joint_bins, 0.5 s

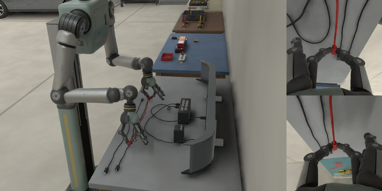R joints -16 18 4 115 -8 -99 9, 376 -403 73, 2 -34 -94, 100 0 2, 6, tips 0 -12 143, 23 81 144, 0 12 146, -23 88 141. L joints -2 13 -36 113 4 -108 33, 369 113 73, 1 15 -99, -100 -1 -2, 6, tips 0 12 143, 23 -87 141, 0 -12 146, -23 -87 141. Torso joints 939. Base. Camera 754 -1608 896, -22 88 -42, 97 22 -4

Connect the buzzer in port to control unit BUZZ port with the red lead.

127 128 128 129 128 128 128 0 128 128 128 128 127 129 128 128 128 128 128 128 128 128 128 128 128 128 128 0 128 128 129 128 128 128 128 128 127 128 128 128 128 128 128 128
